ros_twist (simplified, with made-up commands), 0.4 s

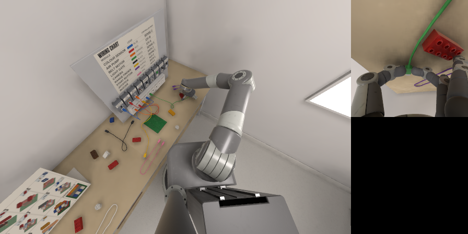R 719 -46 15, 35 -26 -90, 71 70 7, 10, tips 0 -20 157, 30 113 167, 0 14 159, -30 99 175. Base. Head -4 62. Camera 4 152 923, 47 -3 -88, -7 -100 0

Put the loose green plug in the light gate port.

twist: {linear: {x: 0.000, y: 0.001, z: 0.068}, angular: {x: 0.00, y: 0.00, z: 0.00}}
gripper: {position: 0.000}
thumb: {thumb_x: 0.000, thumb_y: -0.019, thumb_z: 0.012}
index: {index_x: 0.000, index_y: -0.022, index_z: 0.013}
middle: {middle_x: 0.000, middle_y: 0.029, middle_z: 0.023}
ring: {ring_x: 0.000, ring_y: -0.008, ring_z: 0.002}
cmd_vel: {linear: {x: 0.000, y: 0.000}, angular: {z: 0.000}}
head: {pan: 0.00, tilt: 0.00}
